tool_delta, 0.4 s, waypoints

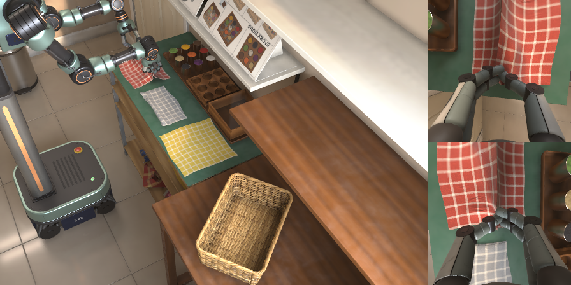R -260 1425 1684, -5 91 40, 85 -17 49, 0, tips 0 -4 143, 12 1 144, -12 7 146. L -363 1424 1858, 32 91 -25, -86 17 -49, 0, tips 0 6 144, 12 0 143, -12 -7 146. Base. Camera 1484, 2 76 65, 100 -3 0

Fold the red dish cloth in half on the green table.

R505513476500500500500t500508496i500495498m500490496 L512486481t500488494i500504498m500511495 B500500500
